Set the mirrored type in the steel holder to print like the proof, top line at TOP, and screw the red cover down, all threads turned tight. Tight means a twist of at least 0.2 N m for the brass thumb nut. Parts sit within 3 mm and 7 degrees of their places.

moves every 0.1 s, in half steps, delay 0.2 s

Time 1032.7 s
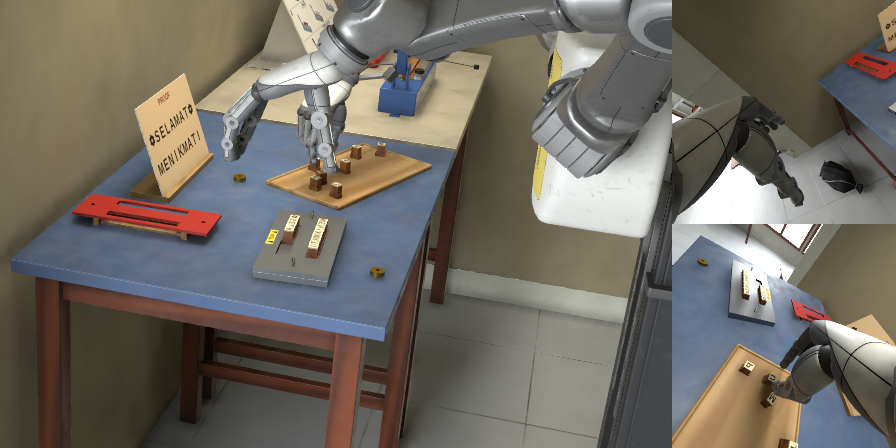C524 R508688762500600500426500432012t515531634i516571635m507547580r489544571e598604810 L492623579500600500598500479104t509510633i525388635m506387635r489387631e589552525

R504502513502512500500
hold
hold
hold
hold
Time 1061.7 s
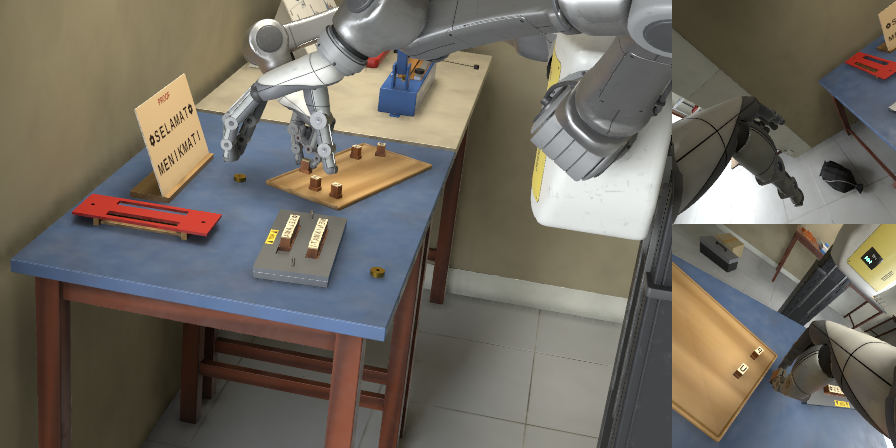C524 R500685738494600502590506458004t516536634i517563635m507548568r489546560e547615787 L492623579500600500598500480104t509510633i525388635m506387635r489387631e590553525

R488500365501480504500t501518494e432508421
R488502367501482504500t501518494e430504410
R488504367501482506500t501518494
R489506373501482506500t501518494
R491508384501482504500t501518494
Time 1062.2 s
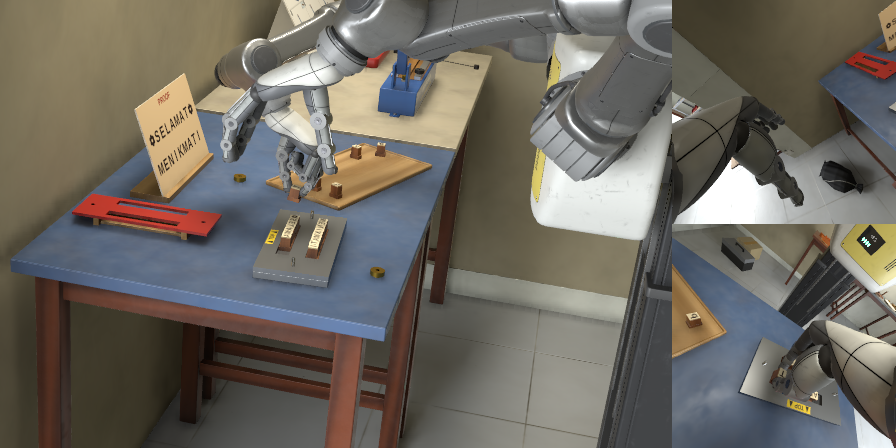C524 R496686702490599502596511474004t516536634i517563635m507548567r489546560e529616765 L492623578500600500598500480104t509510633i525388635m506387635r489387631e590553525

R493508403499484504500t501518494
R496506428499488504500t501518494
R499504455499494504500t501518494
R500502478t501518494
R500500492500498502500t501518494
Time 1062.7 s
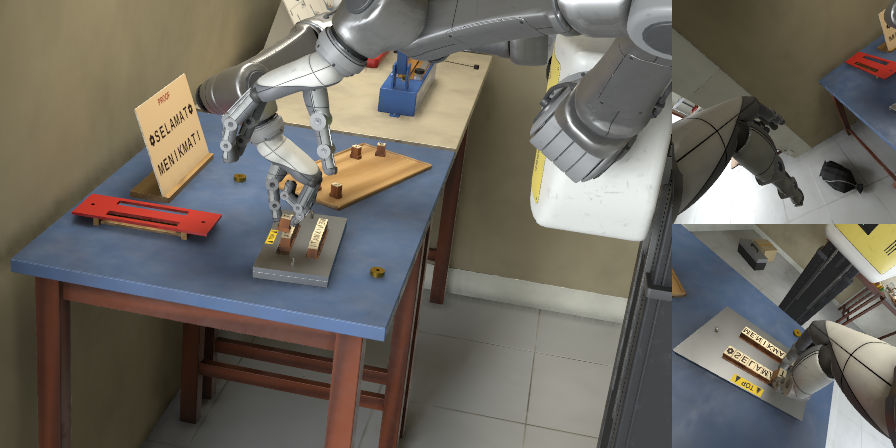C524 R493688678487599502598514487004t516536634i517563635m507548567r489546560e520618745 L492623578500600500598500480104t509510633i525388635m506387635r489387631e590553525

Rt501518494
Rt501518494
Rt501518494
Rt501518494
Rt501518494
R504498503t500518494
R505498505t500518494
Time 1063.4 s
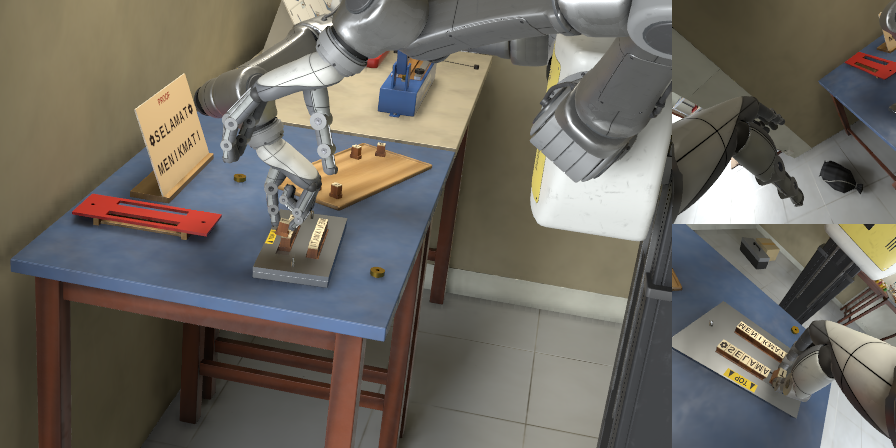C524 R493688677486599502598514487004t516536634i517563635m507548567r489546560e520618744 L492623578500600500598500480104t509510633i525388635m506387635r489387631e590553525

Rt500518494
Rt500518494
Rt500518494
Rt500518494
R502500500t500518494
R502510500500502500500t500518494
R504520501498504500500t500518494
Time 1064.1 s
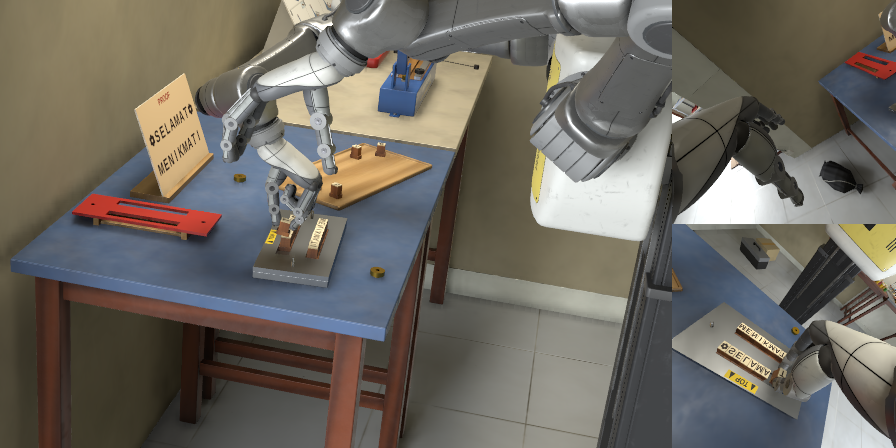C524 R493688678486599502598514487004t516536634i517563635m507548567r489546560e520618744 L492623578500600500598500480104t509510633i525388635m506387635r489387631e590553525

R504522503498504500500t500518494
R503520505t500518494
R505514503t500518494
R508510500t500518494
R508508500t500518494
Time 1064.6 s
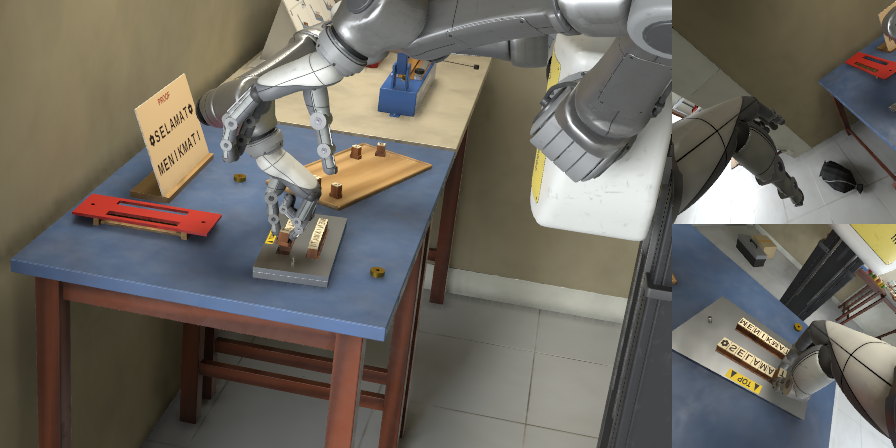C524 R494693678486599502598514485004t516536634i517563635m507548567r489546560e520622744 L492623578500600500598500479104t509510633i525388635m506387635r489387631e590553525

R506508501t500518494
R501506504499500494500t500518494i503482493
R497504505499500485500t500518494
R495504505498500481500t500518494
R495504503497500483500t500518494
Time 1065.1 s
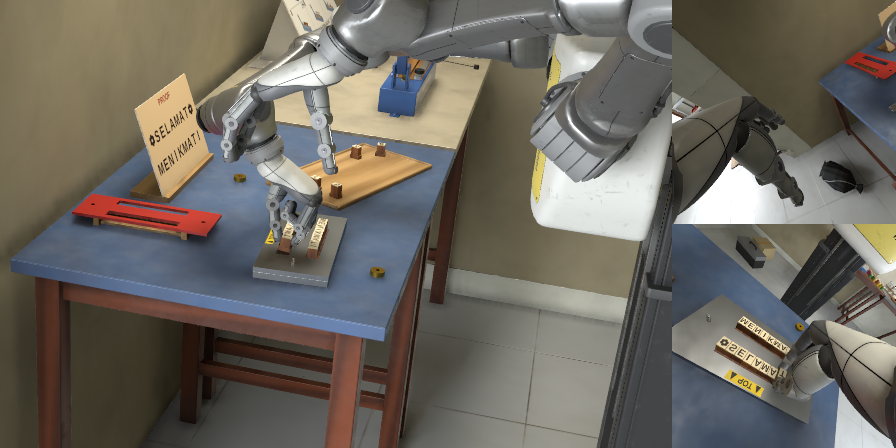C524 R494695678491600501599509485004t516536634i517563635m507548567r489546560e520624743 L492623578500600500598500480104t509510633i525388635m506387635r489387631e590553525

R497504504498500489500t500518494
R502500502t500518494
R504498503t500518494
Rt500518494
Rt500514496i502487495
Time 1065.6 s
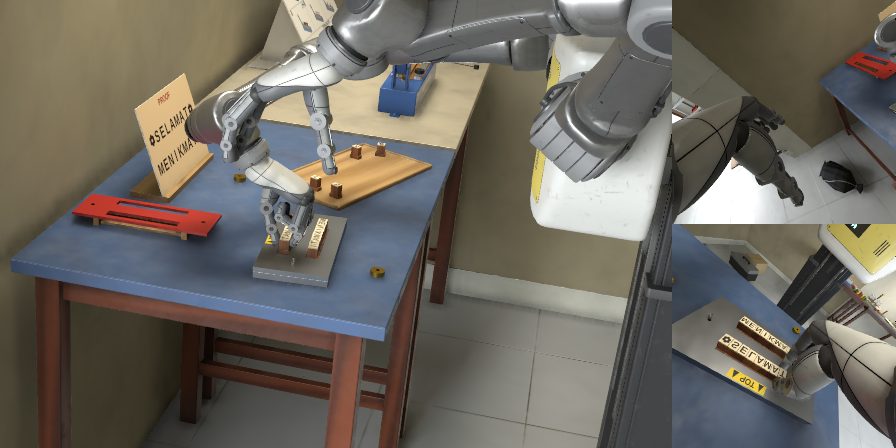C524 R494696678500600500599500485004t516535634i517563635m507548567r489546560e520627740 L492623578500600500598500480104t509510633i525388635m506387635r489387631e590553525

Rt500505499i501495499
Rt500499500i500501500
hold
Rt500499500
Ri500501500
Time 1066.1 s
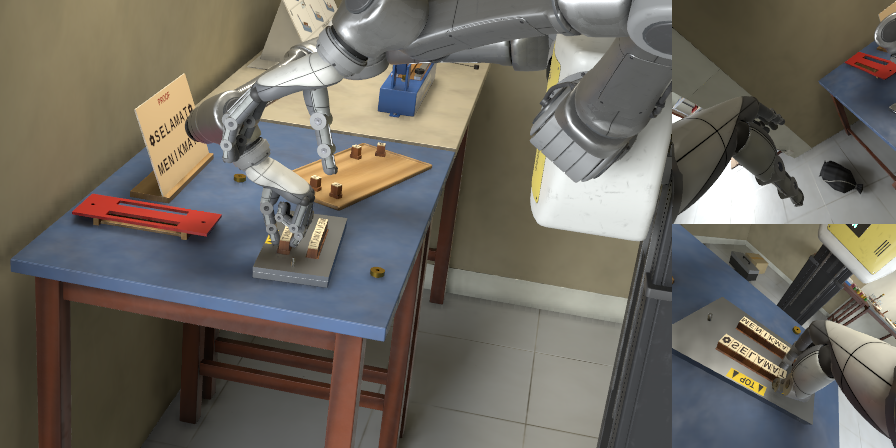C524 R494696678500600500599500485007t516534634i517565635m507548567r489546560e520627740 L492623578500600500598500480104t509510633i525388635m506387635r489387631e590553525

Rt500498500i500503500
Rt499497499i499504499
Ri499503500m500500501r500500501
Rt500499500i500503500m500499505r500498505
R502496500m500497506r500497507
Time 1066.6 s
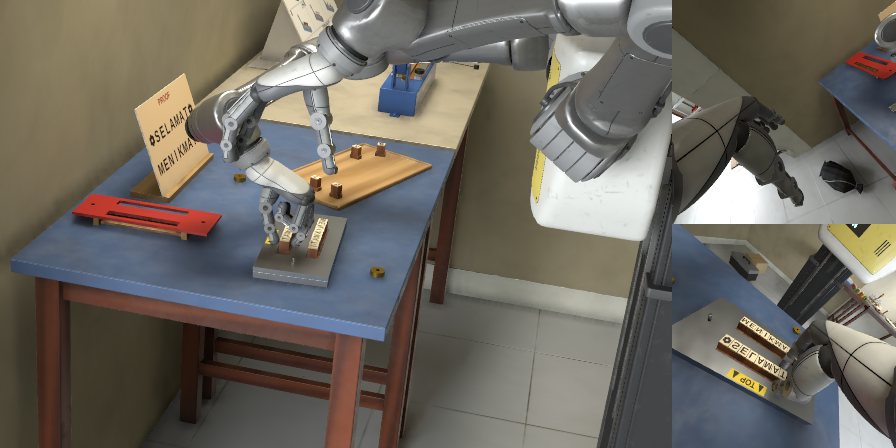C524 R494696678500600500599500485012t515531634i516569635m507548568r489546560e520627740 L492623578500600500598500479104t509510633i525388635m506387635r489387631e590553525

R502486500i500501500m499499507r500498507
R502474500r500499506
R504464503m500500503
R503458505m500500502
R510468522m500500502
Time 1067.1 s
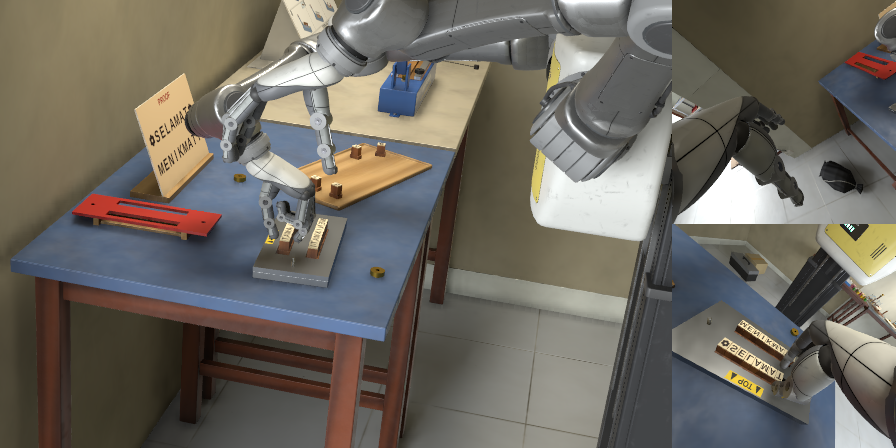C524 R494692678500600500599500485012t515531634i517571635m507546576r489543570e520624741 L492623578500600500598500480104t509510633i525388635m506387635r489387631e590553525

R519484547m500500502
R527494579m500500503
R535494601
R541492619m500501502
R545490629
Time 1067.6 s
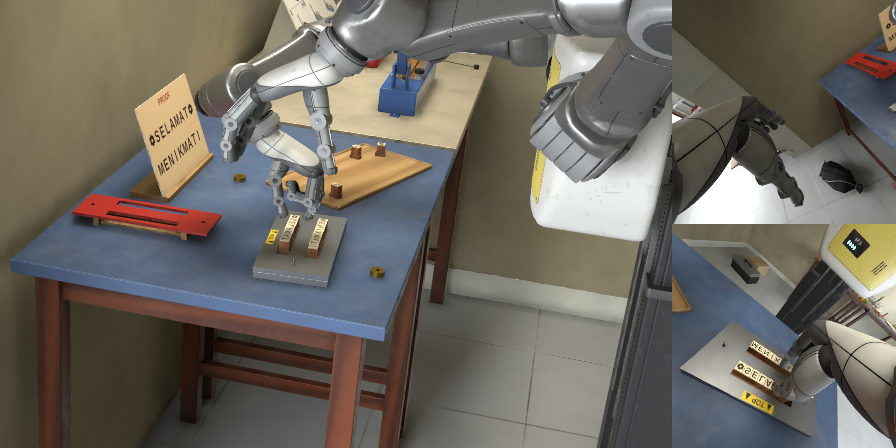C524 R498687693499600500599501485012t515531634i517571635m507546579r489543571e525620756 L492623578500600500598500479104t509510633i525388635m506387635r489387631e590553525

R548494636
R548494638
R548496638
R548496636
R548498636
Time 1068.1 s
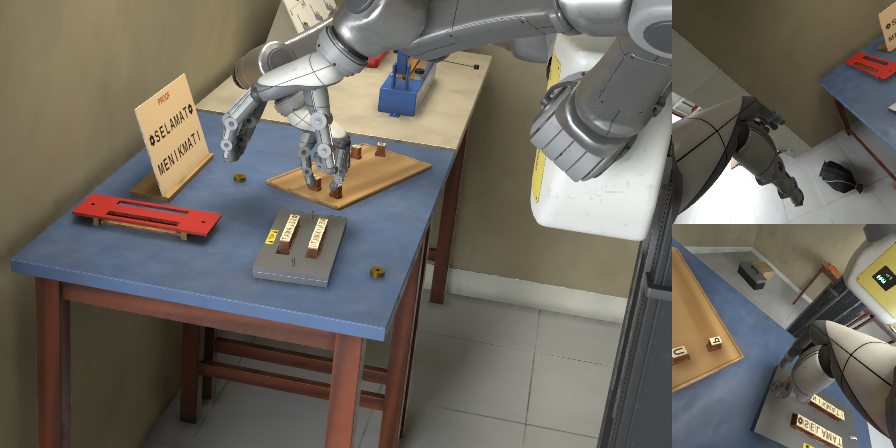C524 R510686728499600499599501485012t515531634i517571635m507547580r489543571e543615783 L492623578500600500598500479104t509510633i525388635m506387635r489387631e590553525

R548498636e581472563
R546500638
R546500636
R548504636
R548504636
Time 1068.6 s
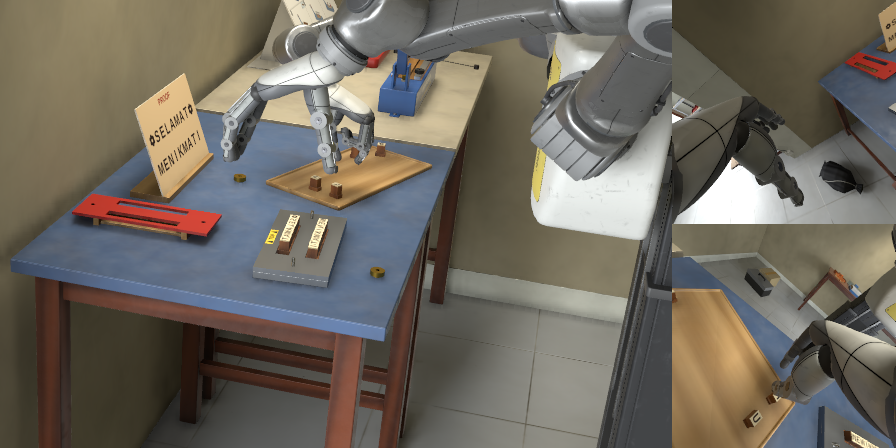C524 R522686763499600499599500485012t515531634i517571635m507547580r489543571e566609800 L492623579500600500598500479104t509510633i525388635m506387635r489387631e590553525

R546504638
R546506636
R544506627
R540506614502498498500e537486509
R531504588
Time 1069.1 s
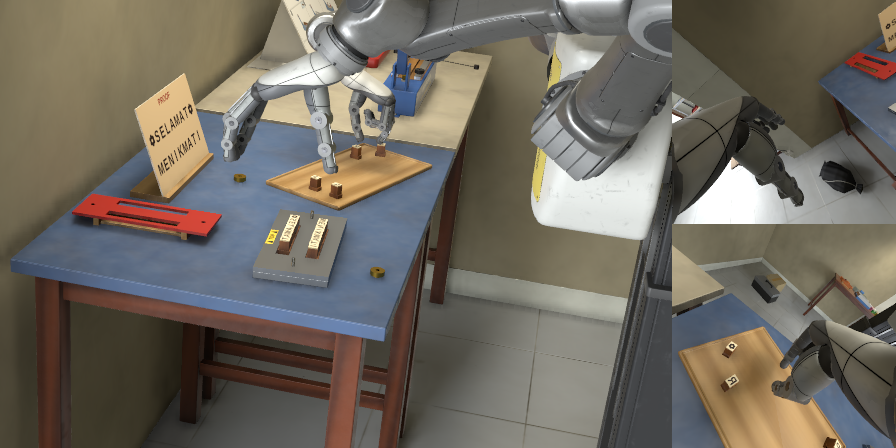C524 R534688798500600499599500485012t515531634i517571635m507547580r489543571e584605807 L492623579500600500598500479104t509510633i525388635m506387635r489387631e590553525

R522502562
R511502535
R507500518
hold
R502498500
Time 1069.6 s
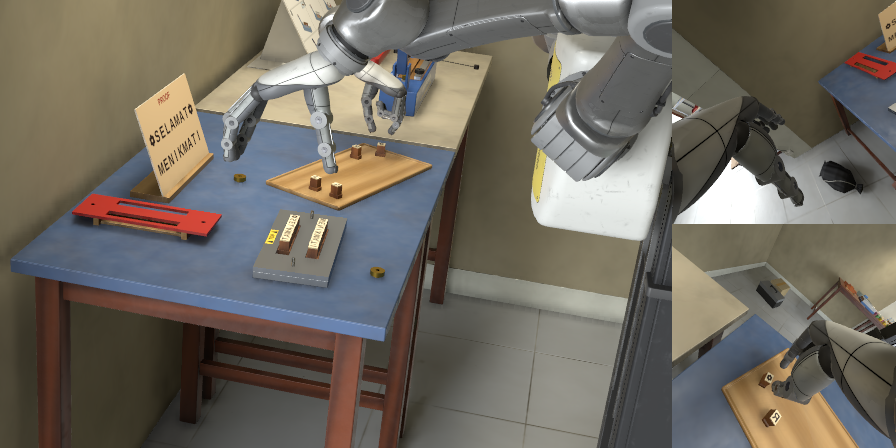C524 R539689813500600499599499486012t515531634i517571635m507547580r489543571e588604808 L492623579500600500598500480104t509510633i525388635m506387635r489387631e590553525

hold
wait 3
R501498496
R499498496
hold
hold
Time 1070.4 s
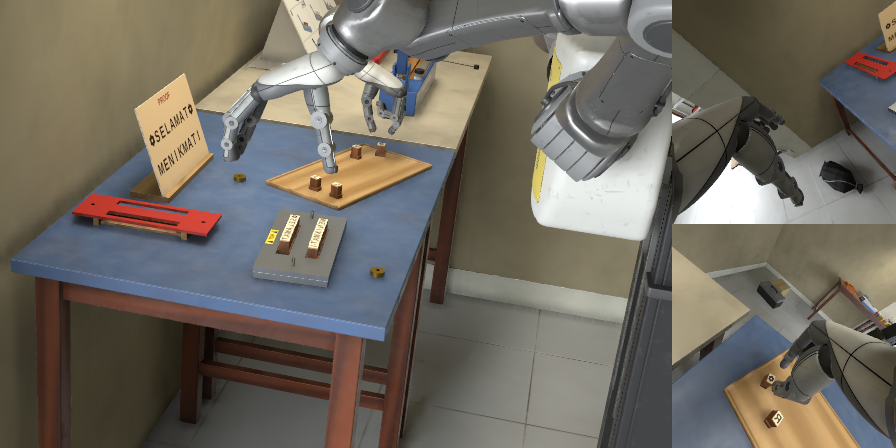C524 R539689813500600500599500486012t515531634i517571635m507547580r489543571e588604808 L492623579500600500598500479104t509510633i525388635m506387635r489387631e590553525

R502498498
R502500498
R504514501
R506530501
R506540501
R504538501
R504524501
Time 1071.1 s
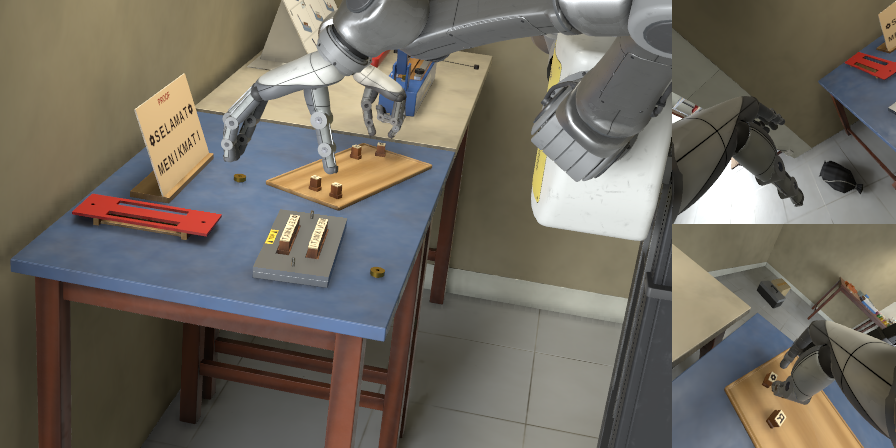C524 R539693814501600500599499486012t515531634i517571635m507547580r489543571e587607808 L492623579500600500598500480104t509510633i525388635m506387635r489387631e590553525

R502512500
hold
hold
hold
Rt501503500i500498500
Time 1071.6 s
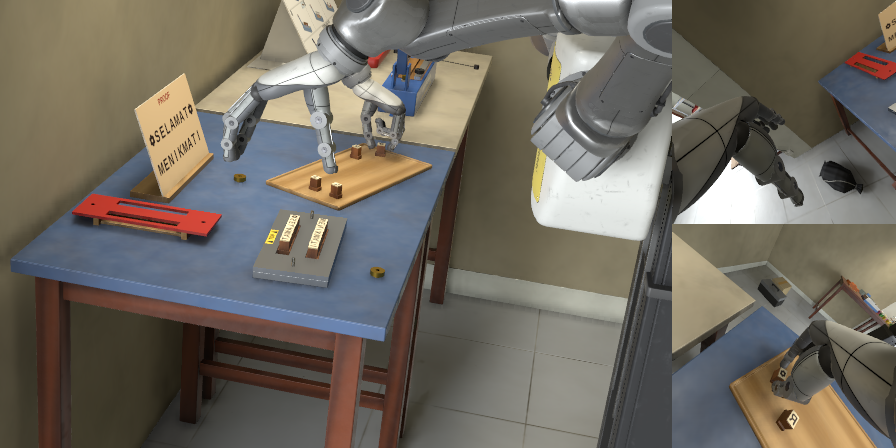C524 R539698814500600500599499486012t515531634i517571635m507547580r489543571e586609808 L492623579500600500598500480104t509510633i525388635m506387635r489387631e590553525

Rt501504500i500496500
Rt501504500i500496500
Rt500503500i500496500
Rt500503500i500496500
Rt500503500i500496500
Rt500505498i501494498m500500499
Rt501512496i502488496m500500497r500501497
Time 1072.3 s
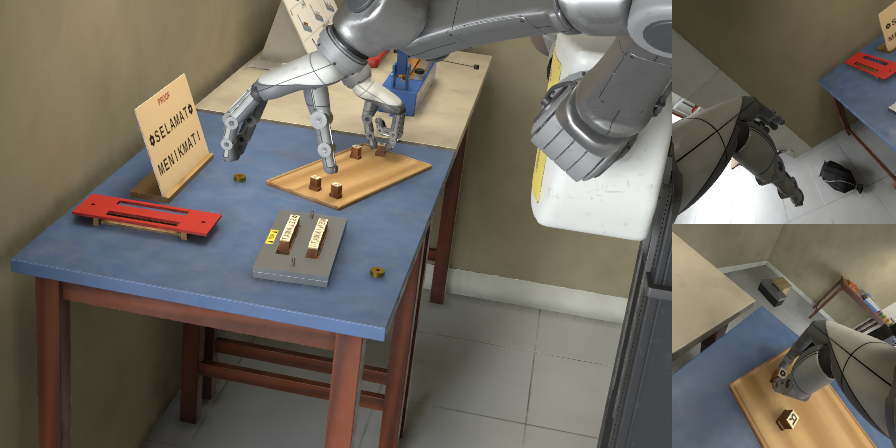C524 R539698814500600500599500486005t516535634i517566636m507547580r489543571e586609808 L492623579500600500598500480104t509510633i525388635m506387635r489387631e590553525

Rt502517494i503484494m500500496r500500497
Rt502517494i503484494r500500497
R502490500t502517495i503483494m500500497r500500497
R502474500t501517495m500500497r500500497
R500460498t501517495m500500497r500501497
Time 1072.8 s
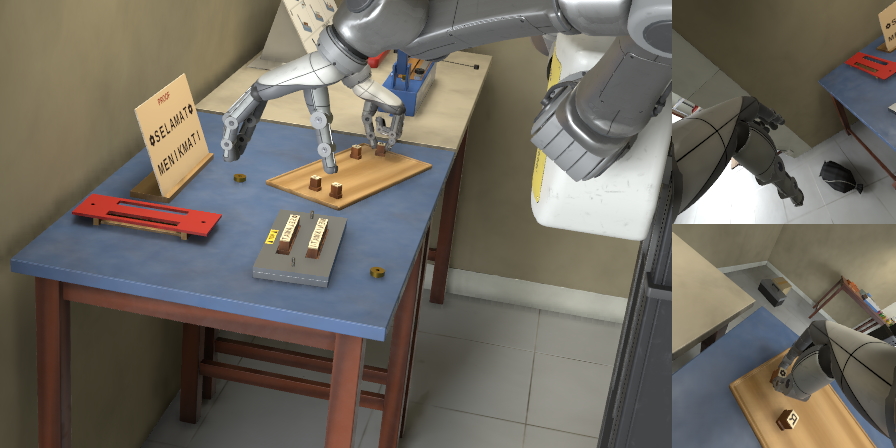C524 R539698814501600500599499486003t516537633i517564635m507547576r489543567e586608808 L492623579500600500598500480104t509510633i525388635m506387635r489387631e590553525

R500452498t501517494m500500497r500501497
R498458487t501517494m500500497r500501497
R492474468500500502500t501517494m500500497r500501497
R483486442t501517494m500500497
R474490417500500502500t501517494m500501497r500501498
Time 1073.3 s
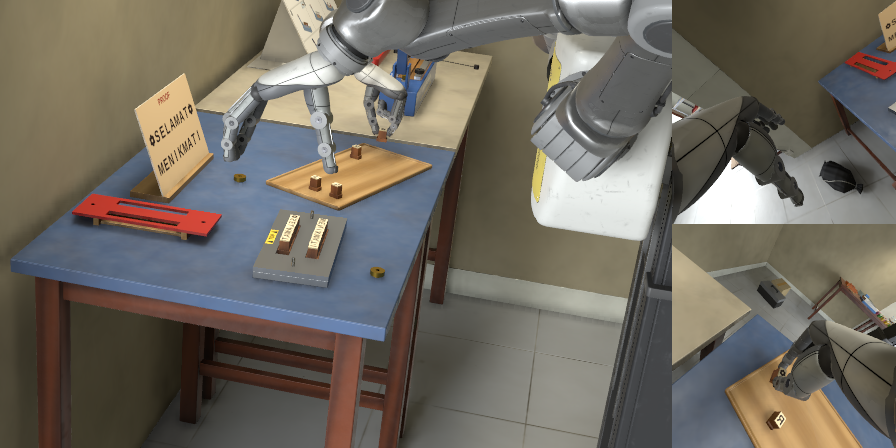C524 R539689812500600500599500486003t516537634i518565635m507547571r489545562e588604808 L492623579500600500598500480104t509510633i525388635m506387635r489387631e590553525

R466490395500500502500t501517494r500502499
R463490382501500504500t502517494e456506487
R462490376t502516494e446506483
R461490372499500504500t502516494e437510477
R459492371t502516494e430514472
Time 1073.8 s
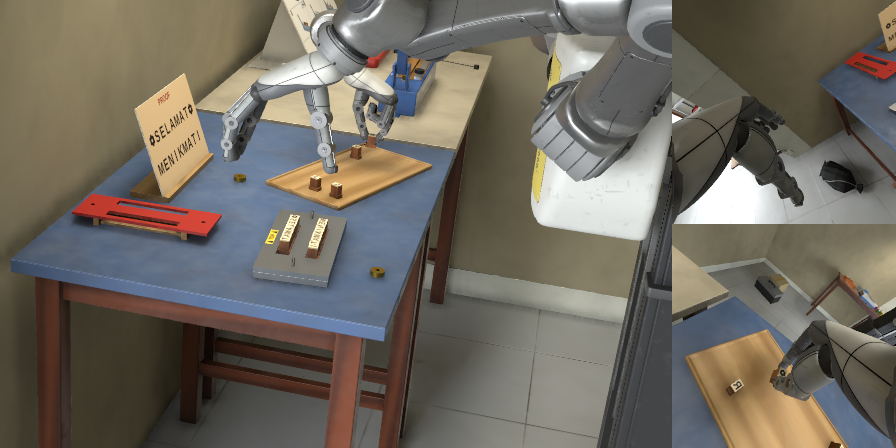C524 R530686788497600501599503486003t516537634i518565635m507548568r489547560e579605806 L492623579500600500598500479104t509510633i525388635m506387635r489387631e590552525

R461494372497500504500t502516494
R459494371499500504500t502516495
R460496374499500504500t502516495
R458498373499500504500
R461498372497500505500t502517494
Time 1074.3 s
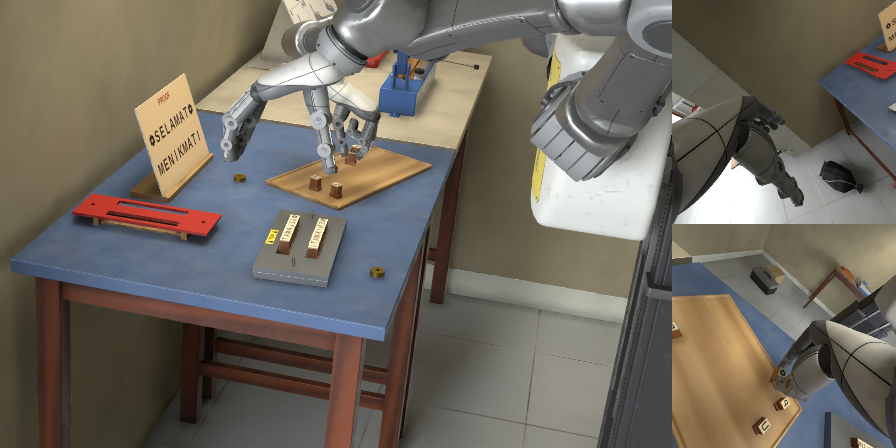C524 R519685754495600502599506486003t516537634i518565635m507548568r489547560e560609796 L492623579500600500598500480104t509510633i525388635m506387635r489387631e590553525

R461500372
R460500374499500504500
R460502376499500504500
R460502374499500506500e424512409
R460504374499500506500
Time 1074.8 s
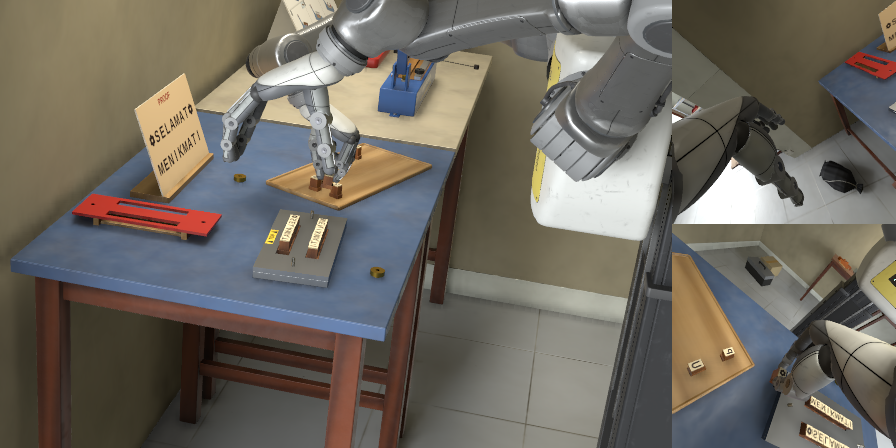C524 R508685721492600502599509487003t516537634i518564635m507548568r489547560e538615778 L492623579500600500598500480104t509510633i525388635m506387635r489387631e590553525

R460506374499500506500
R461508380
R463508389499498506500
R470506408
R479506433
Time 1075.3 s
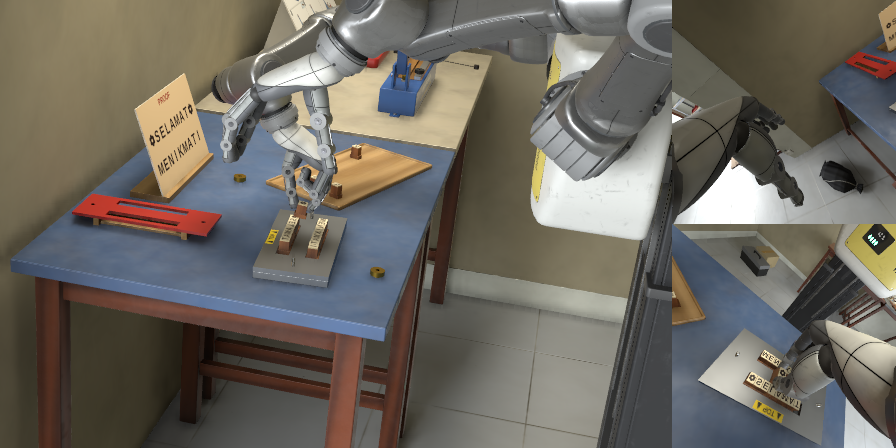C524 R497687688489599502598511487003t516537634i518564635m507548568r489547560e522618751 L492623578500600500598500480104t509510633i525388635m506387635r489387631e590553525

R486504458499500504500
R492502478
hold
hold
hold
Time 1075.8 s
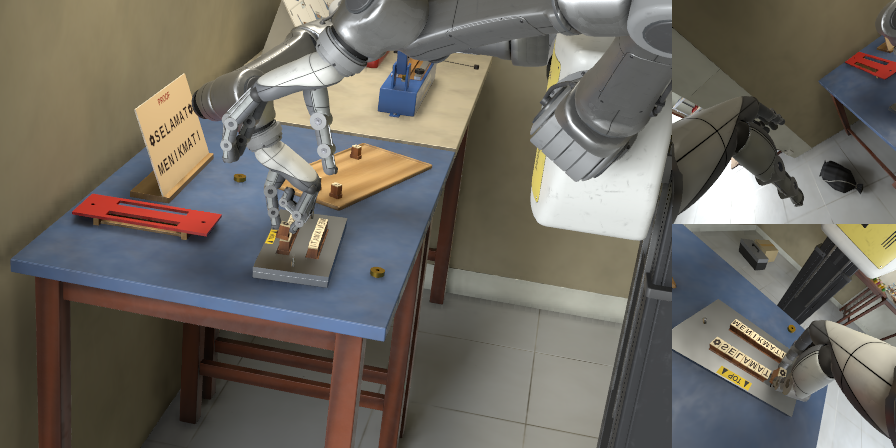C524 R493688674487599502598513487003t516537634i518564635m507548568r489547560e519620740 L492623578500600500598500479104t509510633i525388635m506387635r489387631e590553525

R502498500
R502500500498502500500
R500508500498506498500
R500518502497508493500
R501522504
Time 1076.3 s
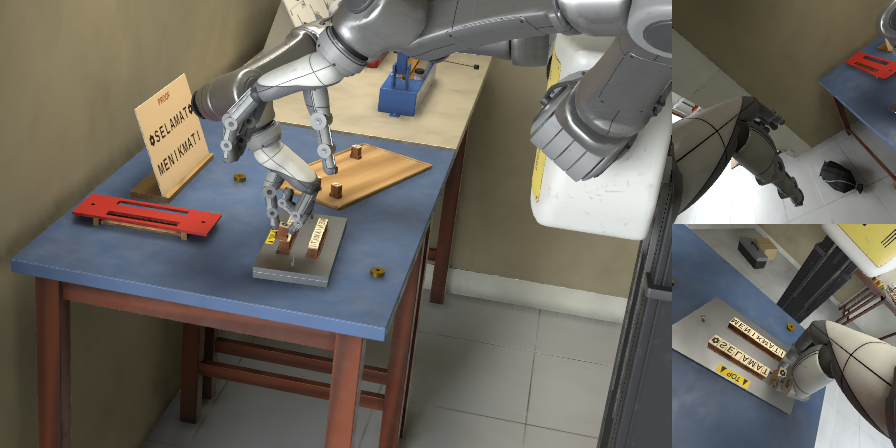C524 R492689674487599502598513485003t516537634i518564635m507548568r489547560e519620741 L492623578500600500598500480104t509510633i525388635m506387635r489387631e590553525

R503520507
R505514505
R508510502
R508508502
R506506501500500498500
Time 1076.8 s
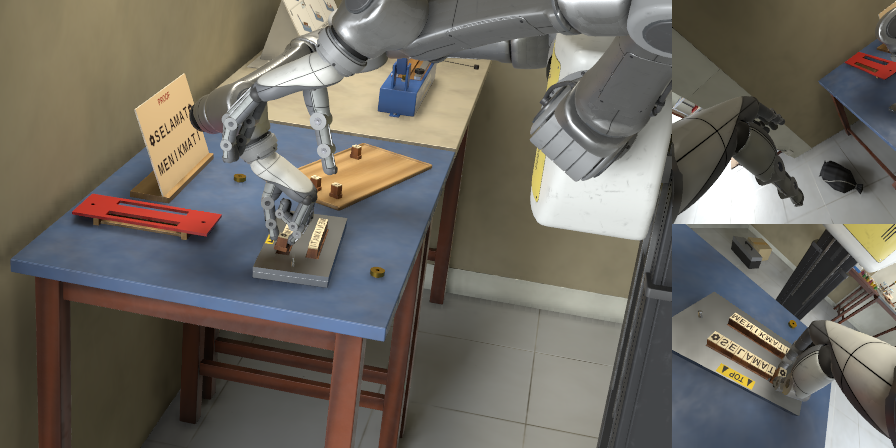C524 R493694674490599501598510483003t516537634i518564635m507548568r489547560e520624741 L492623578500600500598500480104t509510633i525388635m506387635r489387631e590553525

R502506502500500492500
R496506501499500485500
R494504501497500483500
R496504501497500483500
R500504502498500489500
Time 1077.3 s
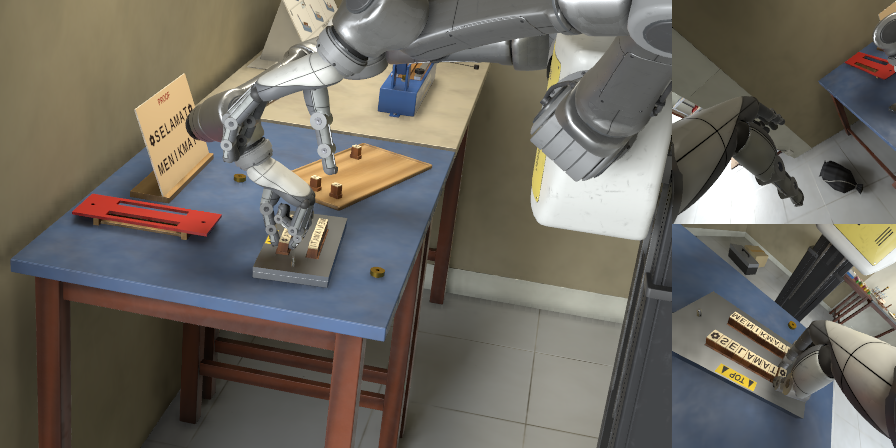C524 R493696674499600500599501483003t516537634i518565635m507548568r489547560e519627737 L492623578500600500598500480104t509510633i525388635m506387635r489387631e590553525

R502502502
R502498502
hold
hold
hold
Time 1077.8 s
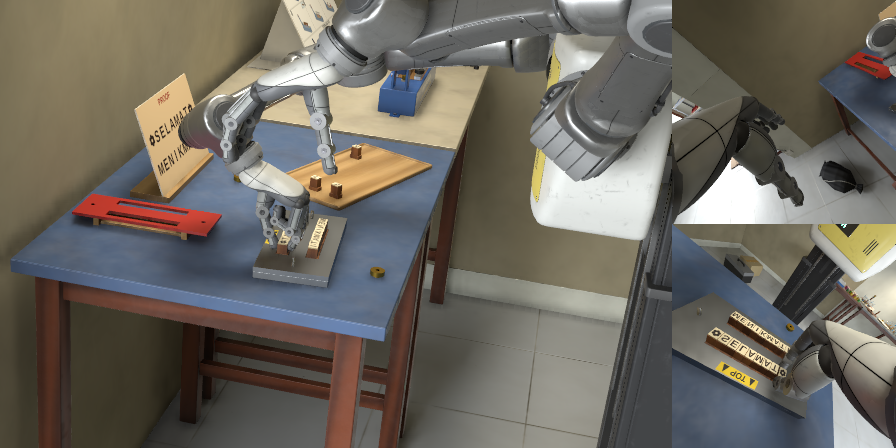C524 R493696674504600499599496483003t516537634i518564635m507548568r489547560e519629735 L492623578500600500598500479104t509510633i525388635m506387635r489387631e590553525

R504498503
R503498505
hold
hold
hold
Rt502508498i501491497
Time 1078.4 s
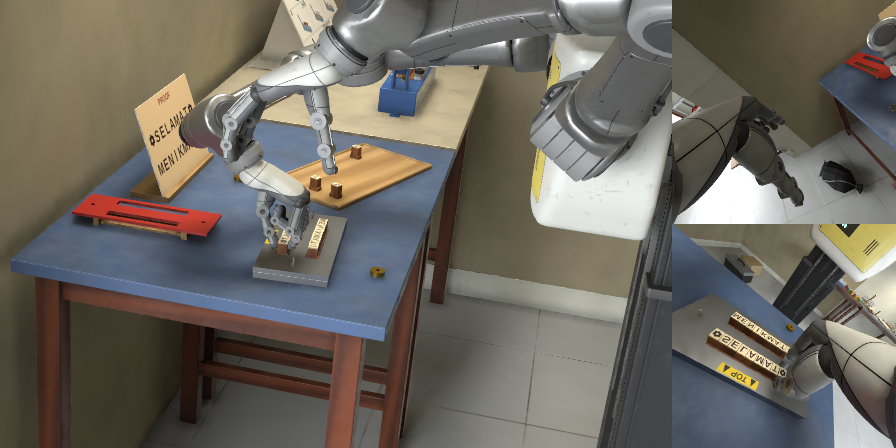C524 R493696675504600499599496483003t516537634i518564635m507548568r489547560e519629736 L492623578500600500598500480104t509510633i525388635m506387635r489387631e590553525

Rt500501500i500499500
Rt500499500i500501500
hold
Rt500500499i500501500
Rt500499500
Rt500497500i500503500
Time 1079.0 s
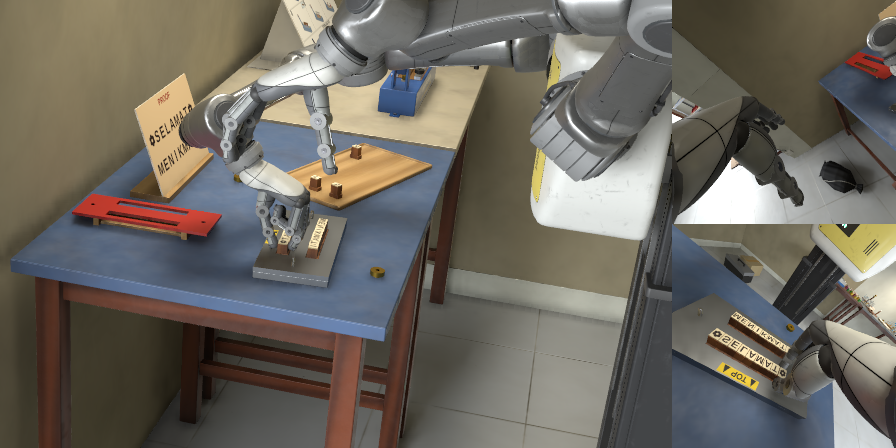C524 R493696675504600499599496483006t516535634i518566636m507548568r489547560e519629736 L492623578500600500598500479104t509510633i525388635m506387635r489387631e590553525

hold
Rm500500502r500499503
Rt500499500i499501499m500499506r500499505
R504492501t500499501i499501500m500498508r500499506
R504480501m499499507r500499506
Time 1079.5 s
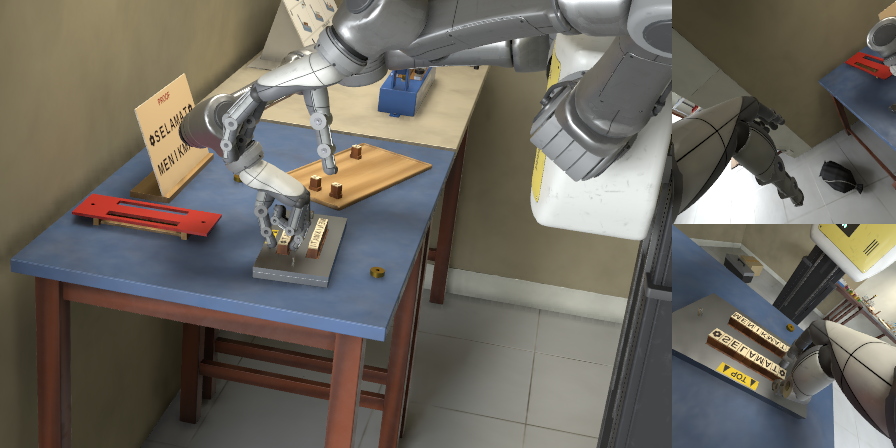C524 R493696675504600499599496483011t516532634i518570636m507548569r489546562e519629736 L492623578500600500598500480104t509510633i525388635m506387635r489387631e590553525

R502468502t500499500m499500505r500498505
R502458502r500498504
R502462500m500500502
R502474500m500501502
R504488501
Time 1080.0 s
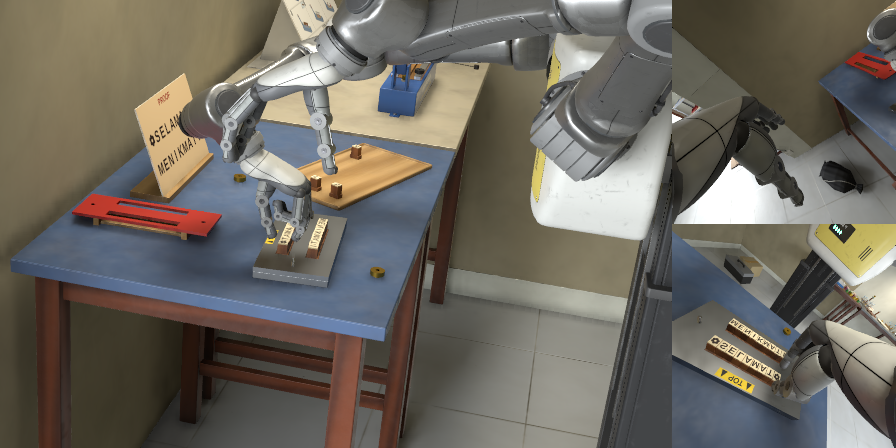C524 R493689675503600499599497483012t515531634i517571636m506546578r489544570e519624737 L492623578500600500598500479104t509510633i525388635m506387635r489387631e590553525

R504494503
hold
hold
hold
B500502504
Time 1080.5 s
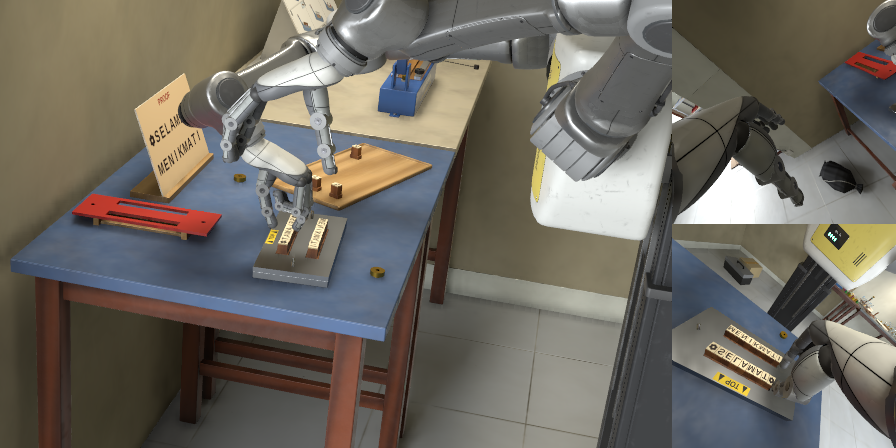C524 R493687675504600499599496483012t515531634i517571636m507547580r489544571e519624737 L492623578500600500598500479104t509510633i525388635m506387635r489387631e590553525

B499509516
B499519533
B498528549
B497534561
B496537567
B496538569
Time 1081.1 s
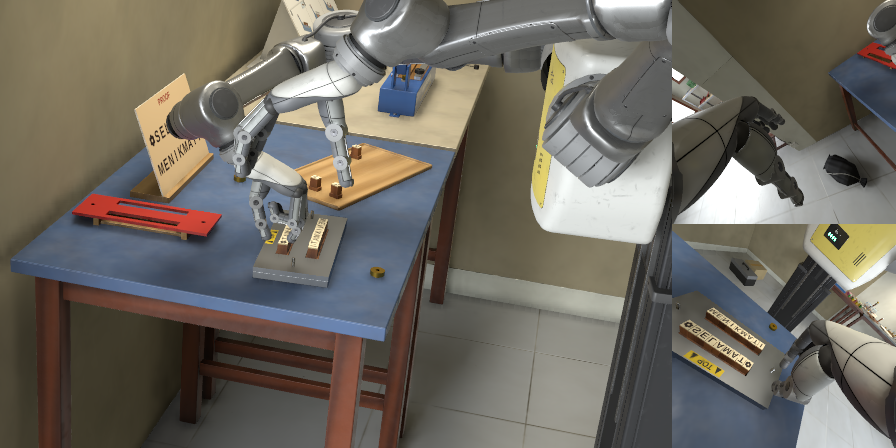C524 R490687652504600499600496494012t515531634i517571636m507547580r489544571e507624712 L500623557500600500600500490104t509510633i525388635m506387635r489387631e607553512

B496535565
B497530555
B498522541
B499513524
hold
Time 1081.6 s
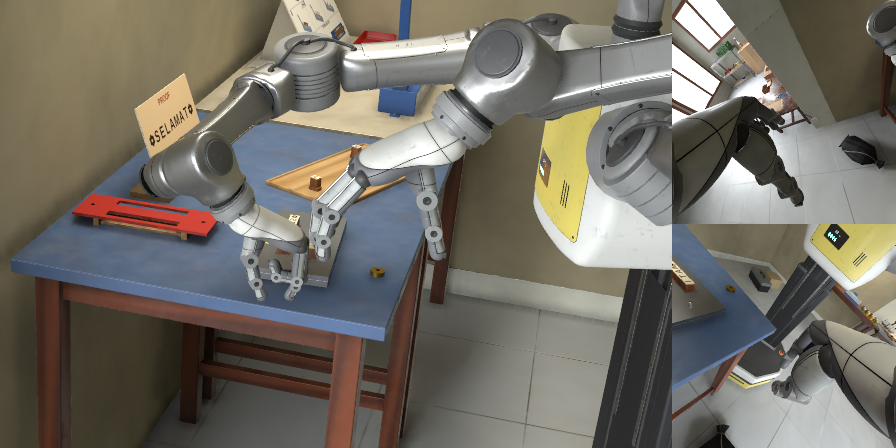C524 R493687604503600501599496517012t515531634i517571636m507547580r489544571e496624670 L524623512500600500599500513104t509510633i525388635m506387635r489387631e636553495

hold
hold
hold
hold
hold
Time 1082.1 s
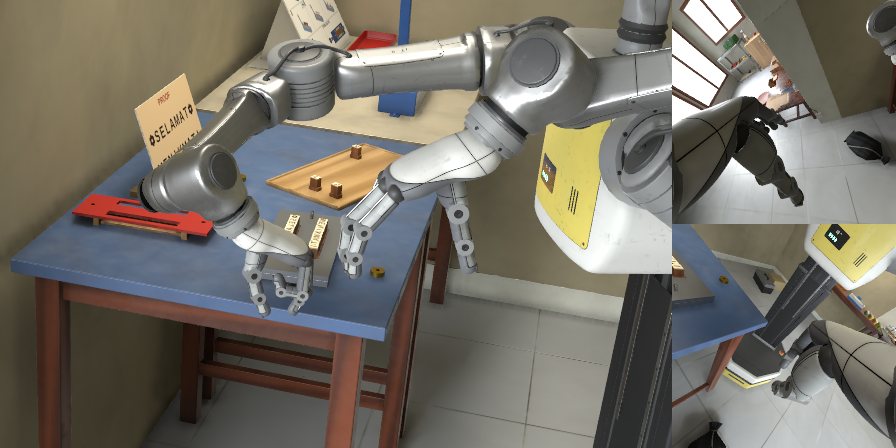C524 R494687600504600501598496519012t515531634i517571636m507547580r489544571e496624667 L527623510500600500599500515104t509510633i525388635m506387635r489387631e638553494

hold
hold
hold
hold
R492496521500494500500t500498500i500501499
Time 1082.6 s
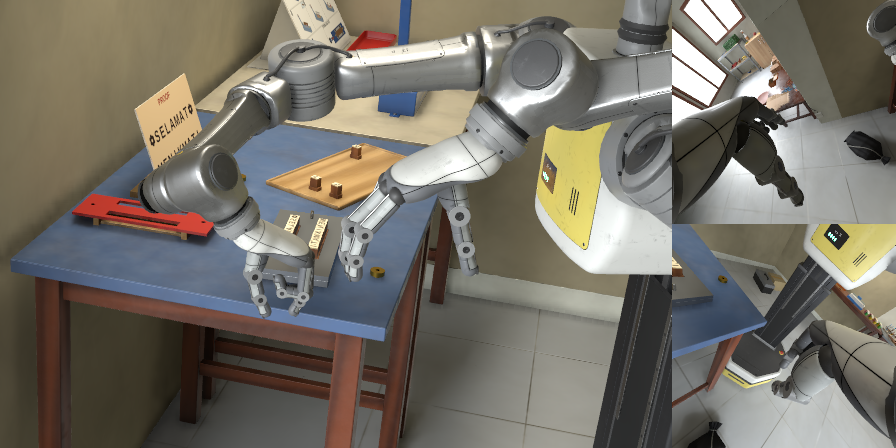C524 R494687599504600501598496519012t515531634i517571636m507547580r489544571e496624667 L527623509500600500599500516104t509510633i525388635m506387635r489387631e638553494

R477494542500486500500t499495500i499505500
R462494568498480502500t499492500i500508500
R452494588498472502500t498490500i499510500
R442494605500466502500t498490500i500511500e494460542
R436494614500464502500t498489500i499511500e494444542
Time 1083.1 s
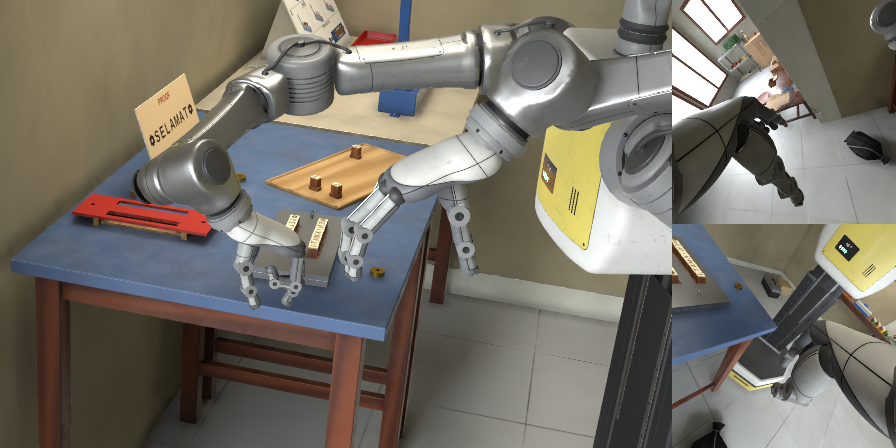C524 R488687609503600500595497530022t514525634i517577636m507547580r489544571e495621674 L527623509500600500599500516104t509510633i525388635m506387635r489387631e638553494

R434494617500462500500t498489500i500511500e498442540
R433496619500462500500t498489500i500511500e501448537
R431496619502462502500t498489500i500511500e503450535
R433498619501462504500t498489500i500510500
R433500619500462502500t498489500i500510500
